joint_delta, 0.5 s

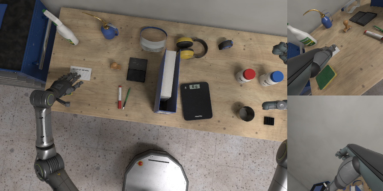R joints 87 34 88 62 -81 86, 705 -83 734, 13 97 -22, 99 -11 11, 114, tips 18 -13 147, 25 124 148, 5 125 149, -15 125 145, -33 123 122. L joints 33 56 76 58 -92 -6, 646 608 77, -28 -1 -96, -96 10 27, 35, tips 66 -123 88, 32 -171 115, 5 -182 121, -21 -172 116, -47 -144 104. Torso joints 756. Camera 569 209 1170, 12 0 -99, 13 -99 1

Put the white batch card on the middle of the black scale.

R500500501500499501500 L509446428445547452499i501500500m500500500r500500499l499498497
